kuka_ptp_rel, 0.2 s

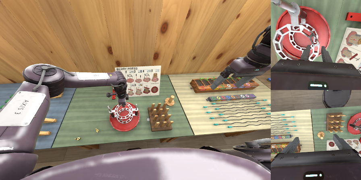R joints 11 135 -8 115 -73 42 113, 353 -441 473, 0 0 -100, 0 100 0, 110. L joints 89 11 -119 78 -61 4 66, 501 47 137, 0 0 -100, 100 -3 0, 34. Torso joints 893. Base. Camera 131 -10 777, 61 -6 -79, -10 -99 0

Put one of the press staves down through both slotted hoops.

R: PTP_REL {A1 0.03, A2 0.03, A3 0.01, A4 -0.01, A5 -0.03, A6 0.05, A7 -0.03}
L: PTP_REL {A1 2.45, A2 0.48, A3 -0.29, A4 2.02, A5 -0.45, A6 1.35, A7 1.25}
